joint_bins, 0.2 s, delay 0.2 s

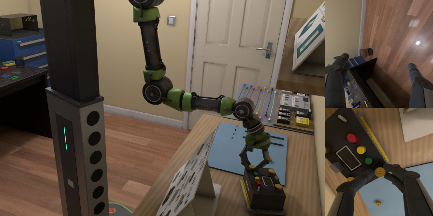R joints 71 2 92 -7 -55 -169, 221 -666 953, 0 0 -100, -17 99 0, 19, tips 0 -18 146, 12 18 147, -12 18 147. L joints 81 -1 88 0 -83 -46, 216 648 917, 54 41 -74, -62 -40 -67, 126, tips 0 75 145, 12 -74 147, -12 -74 147. Torso joints 822. Base. Camera -751 -1027 1620, 69 59 -41, 66 -75 3

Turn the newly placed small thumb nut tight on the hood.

118 133 123 77 106 214 0 128 132 127 128 125 127 128 125 127 128 128 128 128 128 128 255 128 128 128 128 128 128 128 128 128 128 128 128 128
